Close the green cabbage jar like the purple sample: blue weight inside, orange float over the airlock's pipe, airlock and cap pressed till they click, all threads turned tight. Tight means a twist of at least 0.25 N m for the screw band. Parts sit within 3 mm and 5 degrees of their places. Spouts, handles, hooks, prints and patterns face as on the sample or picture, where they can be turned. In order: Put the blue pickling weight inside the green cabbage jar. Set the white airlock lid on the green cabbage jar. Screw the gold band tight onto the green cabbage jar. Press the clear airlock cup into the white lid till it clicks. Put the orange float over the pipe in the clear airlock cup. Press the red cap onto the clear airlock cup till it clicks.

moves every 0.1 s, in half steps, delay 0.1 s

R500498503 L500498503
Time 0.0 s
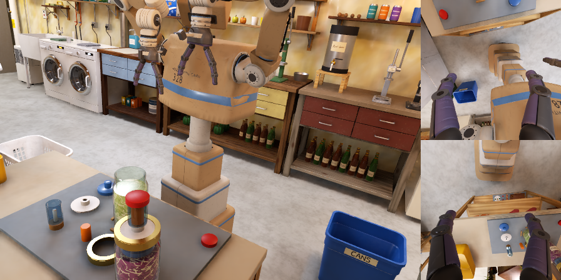C523 R445571528500600500577500436126t500426646i500574647e414494574 L491550489500600500423500563126t500575646i500426647e548483493

B501501503
B504505513
B508511526
B511516538
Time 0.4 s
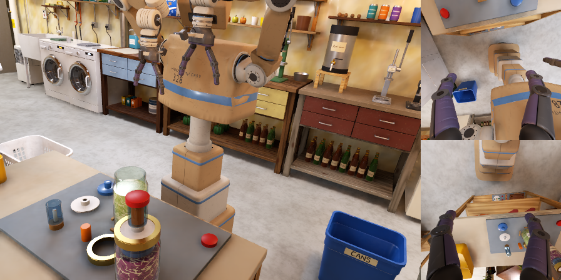C523 R447571524500600500580500440126t500426646i500574647e415494568 L495550487500600500420500560126t500575646i500426647e552483492

B514520549
B517524558
B519528566
B521531574
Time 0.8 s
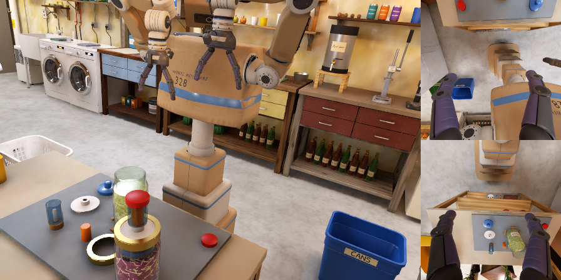C523 R460571504500600500588500453126t500426646i500574647e421494543 L513550476500600500411500546126t500575646i500426647e568483491

B522533578
B522533579
B522533578
B521531574
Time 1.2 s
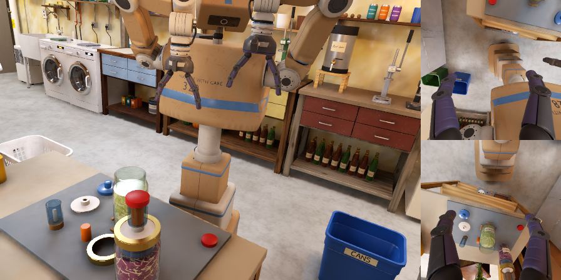C523 R487571480500600500597500478126t500426646i500574647e436494511 L545550466500600500403500522126t500575646i500426647e592483494

B520529569
B518526561
B515522551
B512517541
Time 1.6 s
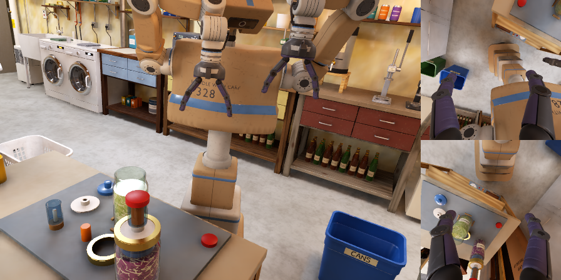C523 R508571467500600500600500494126t500426646i500574647e453494488 L568550464500600500400500505126t500575646i500426647e610483500

B508511528
B505506516
hold
hold
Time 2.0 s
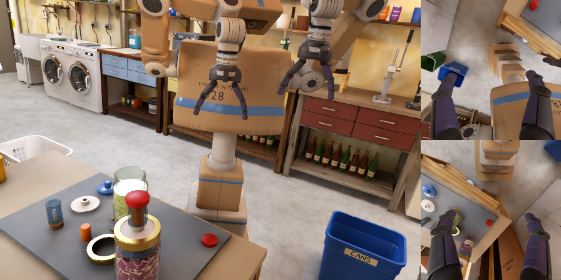C523 R512571465500600500600500499126t500426646i500574647e459494482 L572550464500600500400500501126t500575646i500426647e614483502

L497498503
hold
hold
R493500502t500512500i500488500
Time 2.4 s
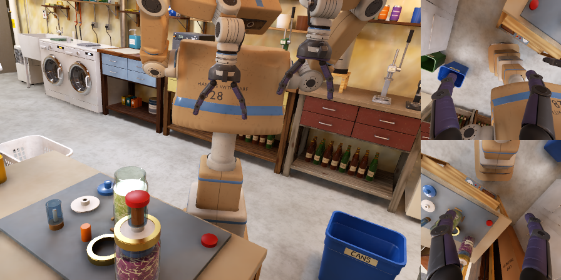C523 R512571465500600500600500498126t500426646i500574647e459494482 L572550464500600500400500501126t500575646i500426647e614483502

R483502502500498500500
R468506502500496500500t500511499i500489499
R452512502500496500500t500507499i500490499
R435518501500494500500t500506500i500489500
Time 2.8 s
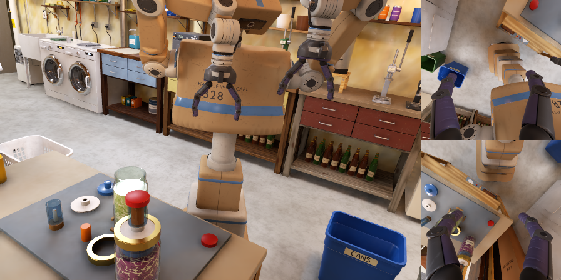C523 R504574465500600500600500501099t500441646i500557646e453494481 L572550464500600500400500501126t500575646i500426647e614483502

R419522501500490500500t500505500i500488500
R408526500498488499500t500506500i500488500
R402530500500490497500t500507500i500488500e408520505
R402532500501490498500t500508500i500488500e410522512
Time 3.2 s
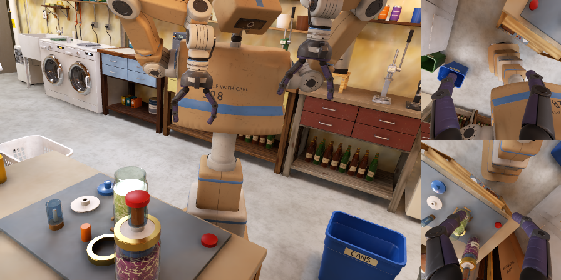C523 R487579464501600500600499508080t500448646i500545647e434498480 L572550464500600500400500501126t500575646i500426647e614483502

R399534500501488498500t500508500i500488500
R399536500500488500500t500508500i500488500
R402536500500488500500t500508500i500489500e422528529
R402540500500488500500t500508500i500495500e426524538
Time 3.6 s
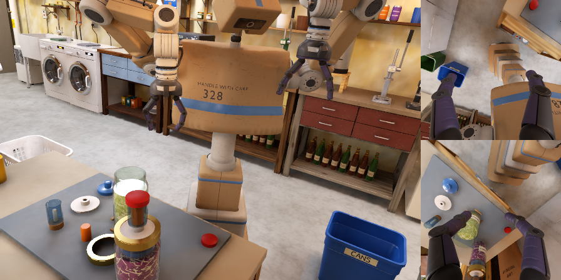C523 R466587463503600501599497517056t500458646i500531647e415505485 L572550464500600500400500501126t500575646i500426647e614483502

R405542500500488497500t500511500i500495500e431532537
R409546501500490497500t500512500
R409550501500490500500t500503500i500494499
R413554499500488500500t500513497i500477493
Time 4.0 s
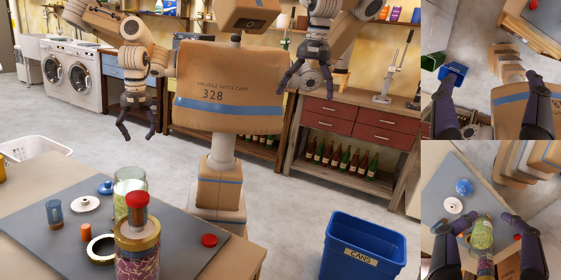C523 R444599463506600502596494526038t500469646i500524646e400514493 L572550464500600500400500501126t500575646i500426647e614483502

R419560498500488500500t500505499i500493498
R423568499500488500500t500516496i500484494
R436570500500490500500t500498502i500513504
R450570501498490499500i500513504
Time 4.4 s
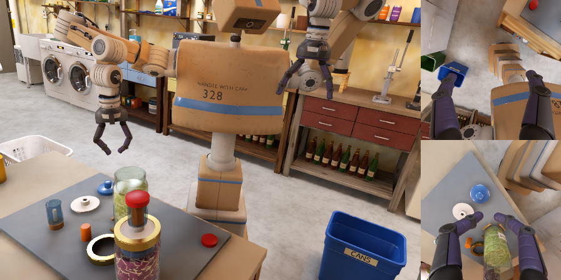C523 R428615462507600504594492534021t500479645i500516644e391526498 L571550464500600500400500501126t500575646i500426647e614483502

R467566499498492499500i500514504
R482552500499494502500
R492536501499496502500t500499500
R499522502498496499500
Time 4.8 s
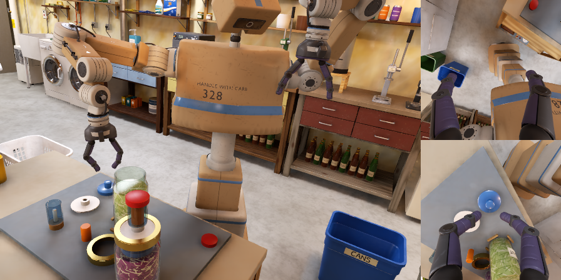C523 R424625462508600504592492538035t500474646i500525647e389533498 L572550464500600500400500501126t500575646i500426647e614483502

R502510501
R502502501
hold
hold
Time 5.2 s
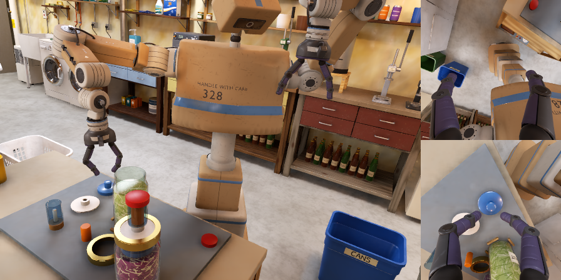C523 R424627462508600503592491539035t500474646i500526647e389534498 L572550464500600500400500501126t500575646i500426647e614483502

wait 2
R503496503
R503494503
R503494503
hold
R503496503
hold
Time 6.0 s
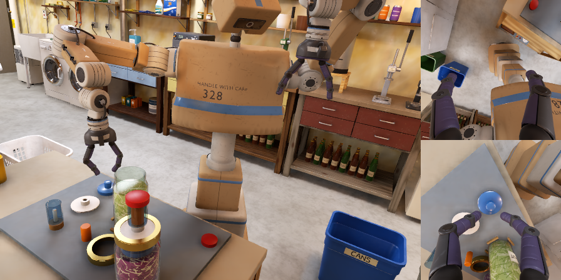C523 R424626462508600503592491539035t500474646i500526647e389534498 L572550464500600500400500501126t500575646i500426647e614483502

R503500503
R505508504e503512493
R506520505e502520491
R506530505e499524492
R505532504e500524490
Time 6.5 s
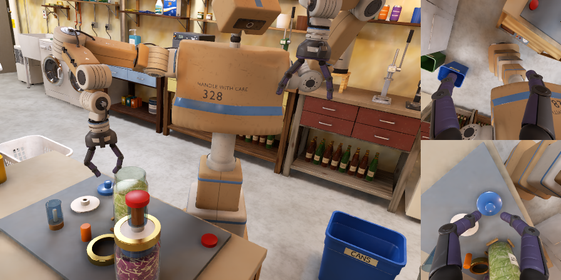C523 R425630462508600503592491539035t500474646i500526647e389537497 L572550464500600500400500501126t500575646i500426647e614483502

R503530503e503524490
R502526504t500506500i500495500e503524493
R502516504e500516497
R502504501t500506500i500495500
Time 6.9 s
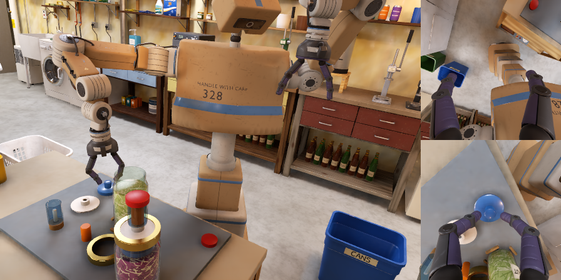C523 R425636463508600504592491539030t500477646i500524647e388542496 L572550464500600500400500501126t500575646i500426647e614483502

Rt500506500i500495500
R503498503t500506500i500495500
Rt500501500i500495500
Rt500503499i500497499
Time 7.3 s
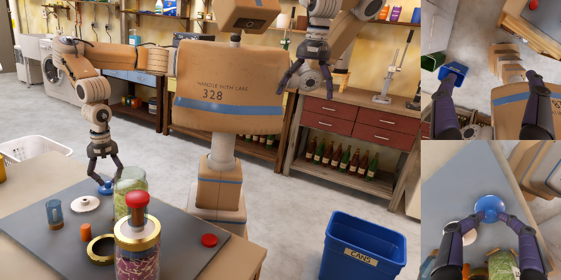C523 R425637463508600503592491539020t500482647i500519647e388542496 L572550464500600500400500501126t500575646i500426647e614483502

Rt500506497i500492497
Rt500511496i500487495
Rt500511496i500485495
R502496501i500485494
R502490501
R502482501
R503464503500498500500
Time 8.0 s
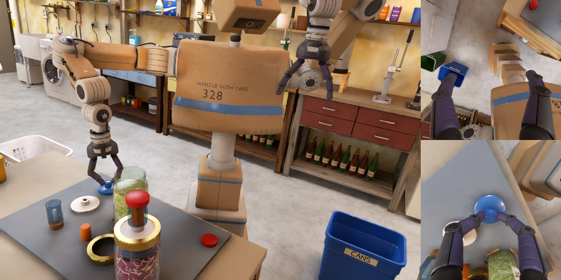C523 R425636463508600503592491539018t500483646i500518646e388541496 L571550464500600500400500501126t500575646i500426647e614483502

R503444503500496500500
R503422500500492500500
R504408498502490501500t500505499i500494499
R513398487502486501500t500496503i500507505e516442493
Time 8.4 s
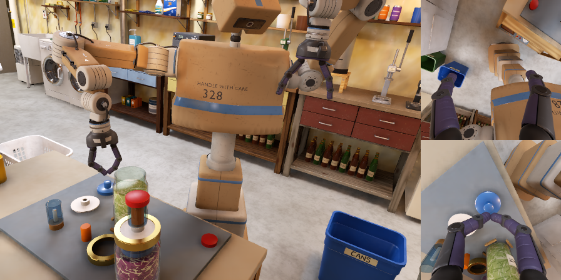C523 R426623462508600503590491542000t500492643i500506642e388536499 L572550464500600500400500501126t500575646i500426647e614483502

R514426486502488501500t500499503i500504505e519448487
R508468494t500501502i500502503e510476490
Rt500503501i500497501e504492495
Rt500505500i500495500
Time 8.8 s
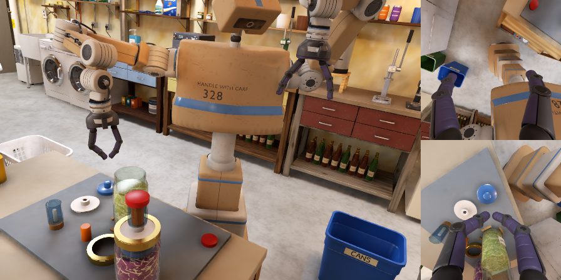C523 R427612460507600504587491548001t500492646i500510647e390529497 L572550464500600500400500501126t500575646i500426647e614483502

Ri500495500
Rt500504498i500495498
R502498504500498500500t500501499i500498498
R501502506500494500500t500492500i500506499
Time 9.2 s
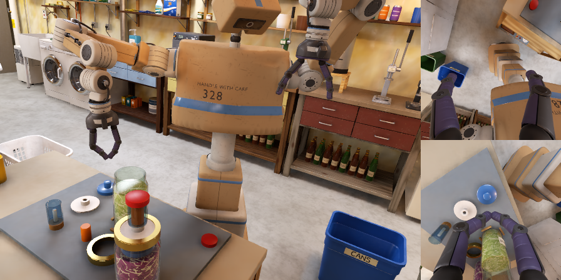C523 R427612460508600505587491548000t500494646i500507647e390529497 L571550464500600500400500501126t500575646i500426647e614483502

R497512507500488500500t500483500i500515500
R495524509500482500500t500481500i500518500
R494536511500478500500
R495542509499476502500
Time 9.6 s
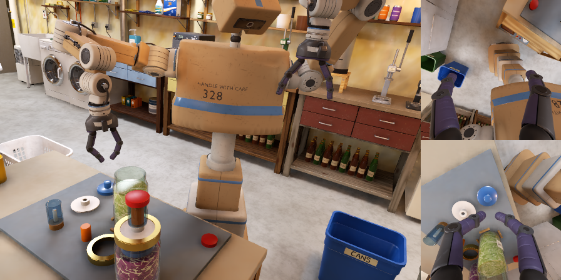C523 R426616462507600506582491557028t500477646i500521646e389532497 L572550464500600500400500501126t500575646i500426647e614483502

R497540510499476502500
R499532507498478499500
R499522504498484499500
R502512501500490500500
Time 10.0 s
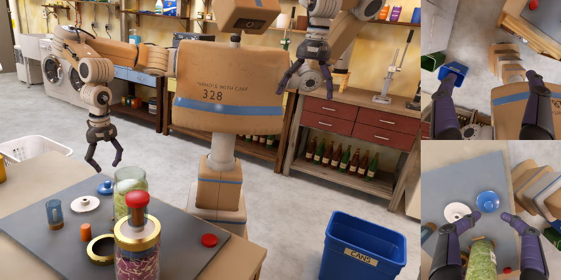C523 R425624463507600506571491569036t500473646i500526646e389535496 L572550464500600500400500501126t500575646i500426647e614483502

R503504503500494500500
R503500503
hold
hold
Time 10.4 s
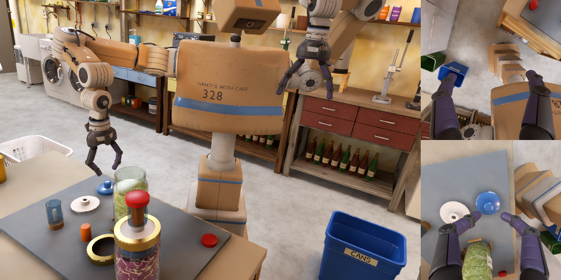C523 R425626463506600507569491572036t500473646i500526646e389535496 L572550464500600500400500501126t500575646i500426647e614483502

R502506501
R502516501
R502528501
R502534501
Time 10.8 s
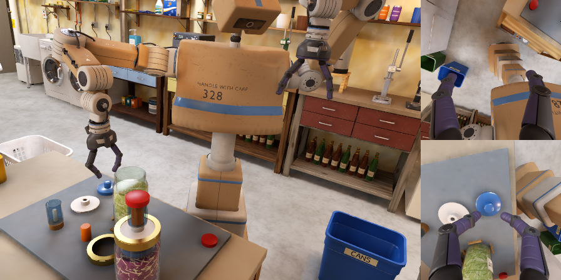C523 R425631463506600507569491572036t500473646i500526646e390537495 L572550464500600500400500501126t500575646i500426647e614483502

R502534501
R502528501t500505500i500496500
R503518503
R502510504t500505500i500496500
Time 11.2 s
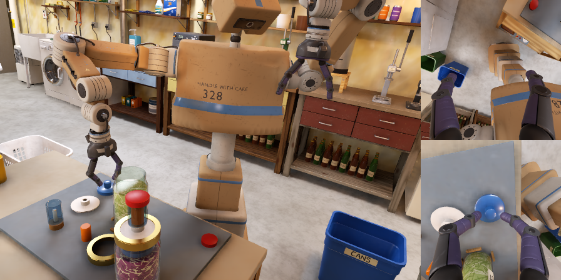C523 R425637463506600507569491572030t500477646i500524646e390540493 L571550464500600500400500501126t500575646i500426647e614483502

Rt500505500i500496500
Rt500505500i500496500
R502496501t500505500i500496500
Rt500499500i500496500
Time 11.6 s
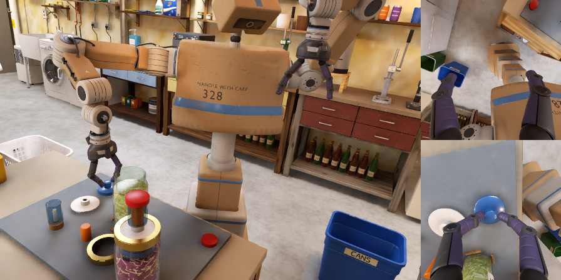C523 R425637463506600506569491572021t500482646i500520647e390540493 L571550464500600500400500501126t500575646i500426647e614483502

Rt500501500i500499500
Rt500505498i500493498
Rt500510497i500489496
R502490501t500511496i500486495
R503478503i500486495
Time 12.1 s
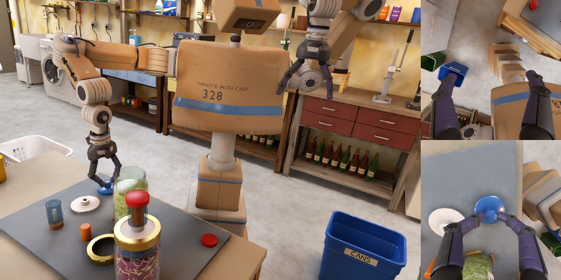C523 R425637463506600506569491572018t500483646i500518646e390540493 L571550464500600500400500501126t500575646i500426647e614483502

R503460503499498502500t500510496i500485494
R502440501499496502500
R503420500500494500500i500485495
R508404496501492498500
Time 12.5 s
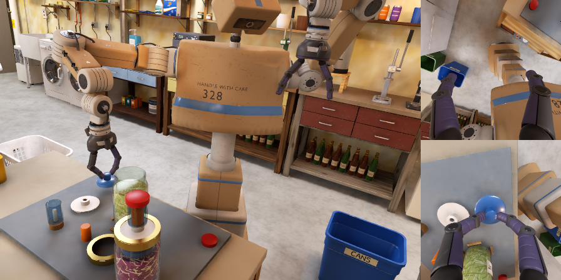C523 R425626462506600506567492574018t500483646i500518646e389536496 L572550464500600500400500501126t500575646i500426647e614483502

R515394484502488501500e518440494
R524394473502488501500e536420481
R534404458502488501500e549420468
R544414443500486500500e564424459
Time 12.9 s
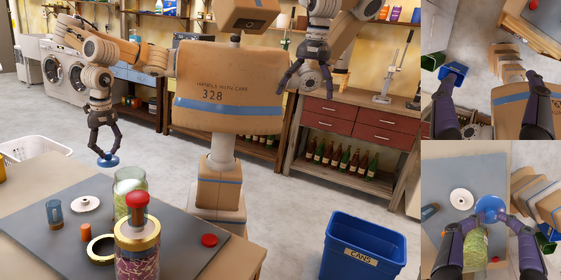C523 R431602455505600507559492580018t500483646i500518646e395521494 L572550464500600500400500501126t500575646i500426647e614483502

R553432432500486500500e577438447
R560444423500486500500e586454439
R564460418500488500500e593470434
R565472416498488499500
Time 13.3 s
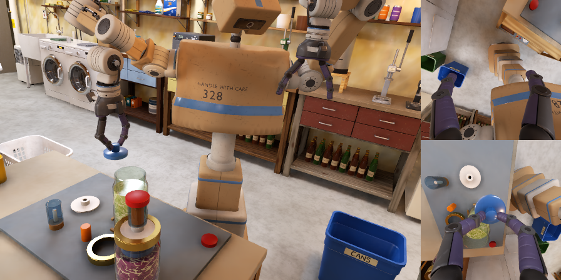C523 R442593440504600508552491585018t500483646i500518646e413511482 L572550464500600500400500501126t500575646i500426647e614483502

R559484421498488499500
R550492432498488499500
R535502454497490500500
R523506472497492500500
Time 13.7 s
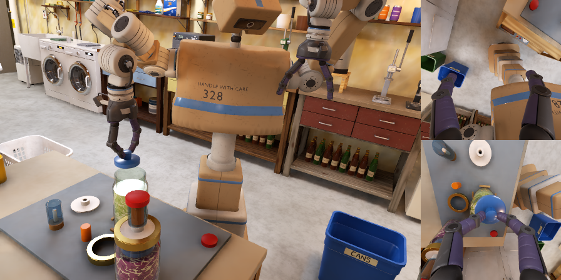C523 R453592425504600508544491589018t500483646i500518646e431511472 L572550464500600500400500501126t500575646i500426647e614483502

R511506486
R505502494
R503500500
hold
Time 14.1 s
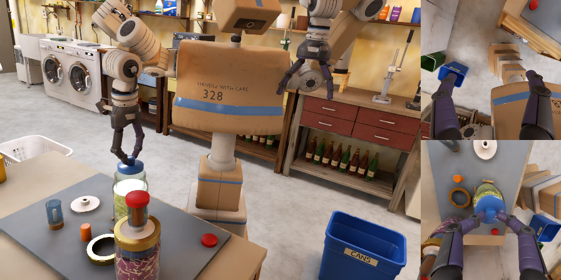C523 R454593423504600508543491590018t500483646i500518646e433512470 L572550464500600500400500501126t500575646i500426647e614483502

hold
hold
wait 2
R496498505
hold
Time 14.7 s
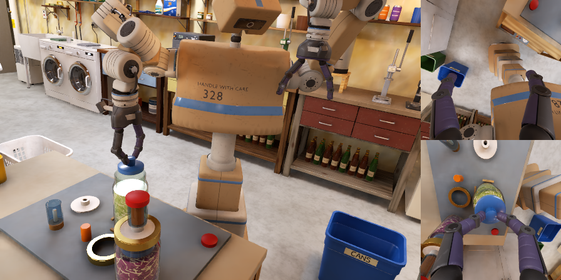C523 R454593423504600508543491590018t500483646i500518646e433512470 L572550464500600500400500501126t500575646i500426647e614483502

hold
hold
R500500503
R499506504
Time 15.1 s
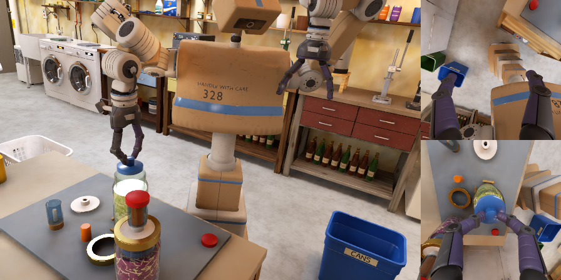C523 R454593423504600507543492590018t500483646i500518646e433512470 L572550464500600500400500501126t500575646i500426647e614483502

R499516504
R500524503
R500532503
R500534503500498500500
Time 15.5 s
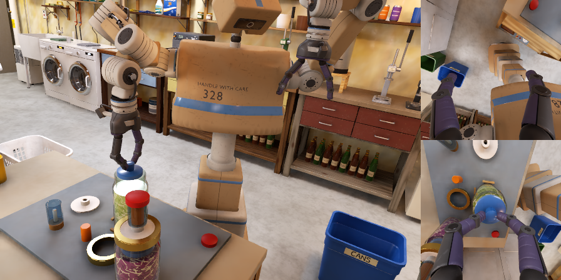C523 R454599423504600508543491590018t500483646i500518646e431515469 L572550464500600500400500501126t500575646i500426647e614483502

R502532504
R500526503
R500520503
R500512503
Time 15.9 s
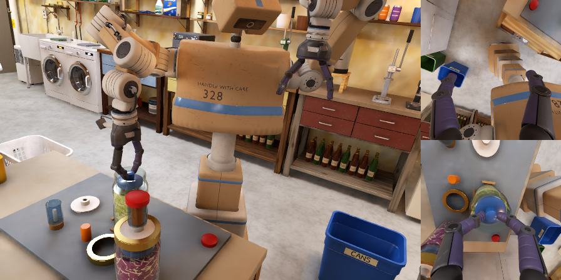C523 R454605423504600508542491590018t500483646i500518646e430519467 L572550464500600500400500501126t500575646i500426647e614483502

R502506504
R502502504
hold
hold
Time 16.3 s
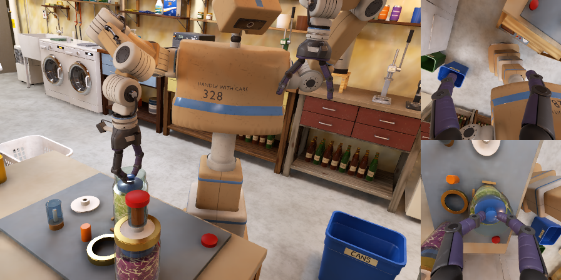C523 R454607424504600508542491590018t500483646i500518646e430520467 L572550464500600500400500501126t500575646i500426647e614483502

hold
R500498503t500505498i500493497
Rt500501500i500500501
Rt500498500i500502500
Rt500498500i500503500
hold
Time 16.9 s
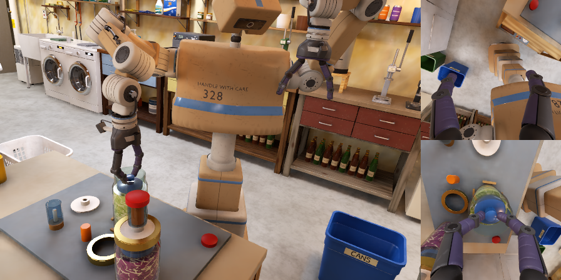C523 R454607423504600508542491590022t500480646i500519646e430520467 L572550464500600500400500501126t500575646i500426647e614483502

Ri500502500
hold
Ri500503500
hold
Rt500501499
Ri500504501
Rt500501500i500498501
Rt500499500
Ri500497500
Ri500495500
hold
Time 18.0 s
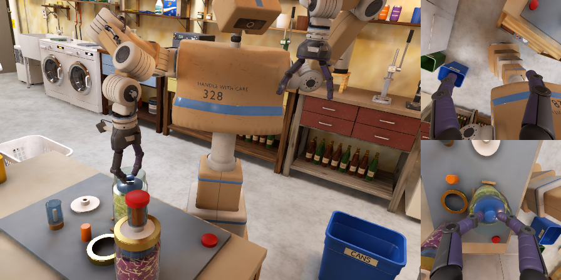C523 R454607424504600508542491590022t500479646i500518646e430520467 L572550464500600500400500501126t500575646i500426647e614483502

Rt500503499i500497499
Rt500507498i500492497
Rt500511496i500487494
R500496503t500510497
